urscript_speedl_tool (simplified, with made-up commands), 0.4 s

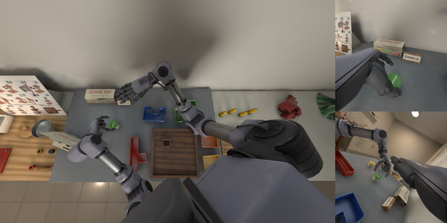R -169 577 265, -39 90 -21, -79 -44 -43, 30, tips 55 104 74, 30 143 97, 5 154 102, -20 145 97, -44 122 86. L -347 662 139, 38 87 32, 65 -1 -76, 47, tips 15 -4 125, 24 -89 126, 5 -44 74, -11 -40 66, -27 -38 59. Base. Camera 1585, 0 95 31, 100 0 0

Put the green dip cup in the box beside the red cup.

right: speedl(in_tool([0.000, 0.000, 0.000, 0.00, 0.00, 0.00]), a=5)
right: rq_move(175)
right: set_thumb([0.000, 0.000, 0.000])
right: set_index([0.000, 0.000, 0.000])
right: set_middle([0.000, 0.000, 0.000])
right: set_ring([0.000, 0.000, 0.000])
right: set_little([0.000, 0.000, 0.000])
left: speedl(in_tool([-0.039, 0.000, 0.060, -0.01, 0.00, 0.02]), a=5)
left: rq_move(131)
left: set_thumb([0.000, 0.000, 0.000])
left: set_index([0.000, 0.000, 0.000])
left: set_middle([0.000, 0.000, 0.000])
left: set_ring([0.000, 0.000, 0.000])
left: set_little([0.000, 0.000, 0.000])
set_base([0.000, 0.000, 0.000])
